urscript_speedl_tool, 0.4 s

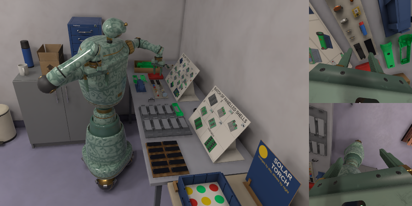R -288 578 1133, 2 100 0, -76 1 -65, 110. L 70 780 1836, 0 100 -1, -90 1 44, 49. Base. Camera 895, 3 51 86, 100 -6 0

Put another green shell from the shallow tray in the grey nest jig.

speedl(in_tool([0.000, 0.000, 0.000, 0.00, 0.00, 0.00]), a=5) # right
rq_move(0) # right
speedl(in_tool([-0.203, 0.190, -0.001, -0.02, -0.01, -1.49]), a=5) # left
rq_move(141) # left
set_base([0.000, 0.000, 0.000])
